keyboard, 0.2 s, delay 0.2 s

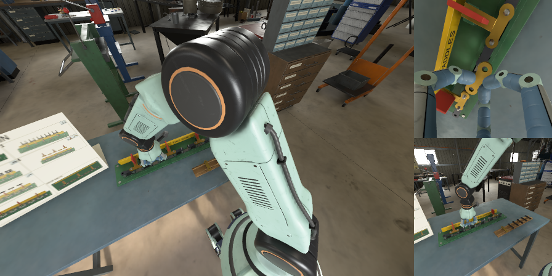R -243 569 324, -10 98 18, 37 21 -91, 9, tips 0 -20 134, 7 5 132, -6 6 131. Base. Head -28 52. Camera 643, 0 79 62, 100 0 0

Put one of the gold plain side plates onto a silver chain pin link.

> f3 x9
